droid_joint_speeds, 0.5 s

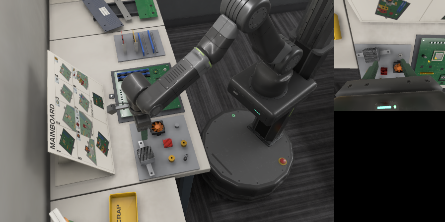R joints 2 47 65 0 67 17, 653 -91 947, 0 0 -100, -33 -94 1, 64. Torso joints 449. Base. Camera 948 420 1882, -36 -45 -82, -79 61 1

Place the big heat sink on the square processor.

[-0.17, 0.12, -0.14, 0.01, 0.02, 0.12, 0.39, 0.000, 0.000, 0.000, 0.000]
